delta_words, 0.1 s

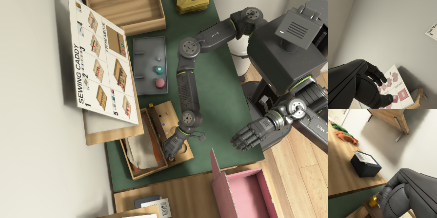R -26 1358 299, -17 94 -31, -67 -34 -66, 0, tips 18 37 67, 14 42 105, 5 37 62, -8 34 56, -18 32 50. L 181 967 261, -71 54 -45, 46 84 29, 26, tips 13 -20 104, 18 -59 105, 4 -59 105, -11 -60 102, -23 -61 92. Base. Camera 1458, -4 93 36, 100 4 0

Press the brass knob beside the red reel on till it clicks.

R left 1 down 13 tipaway 1t501501501i500499500m500500500r500500500l500500500 L left 1 down 1 near 1 tipaway 0 close 1t500500500i500500500m500500500r500501499l500500500 B500500500
